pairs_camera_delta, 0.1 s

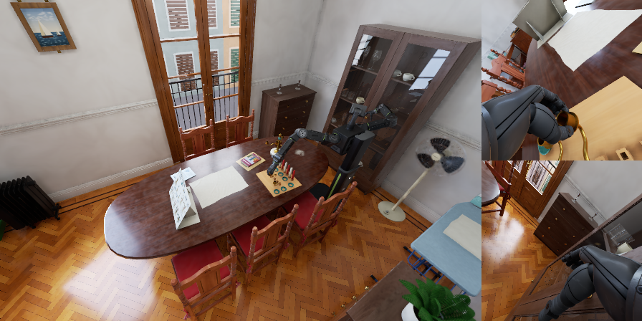R 1504 -503 2387, -3 75 66, -52 -57 63, 81, tips 13 -10 103, 18 89 104, 3 90 105, -11 90 102, -24 88 86. L 288 128 1954, 9 71 70, 79 -48 38, 18, tips 12 -22 104, 21 -53 105, 5 -53 105, -9 -36 47, -18 -35 42. Base. Camera 1497, 3 -75 -66

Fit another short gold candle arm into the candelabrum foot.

R: position x=+0 y=+0 z=+0 | L: position x=+2 y=-12 z=+4 rotation rx=-0.1 ry=+1.2 rz=+1.0 grip=-15 thumb thumb_x=+2 thumb_y=-18 thumb_z=-5 index index_x=-2 index_y=+9 index_z=-3 middle middle_x=+0 middle_y=+9 middle_z=-4 ring ring_x=+0 ring_y=+0 ring_z=+0 little little_x=+0 little_y=+0 little_z=+0 | base forward=+0 left=+0 turn_left=+0.0
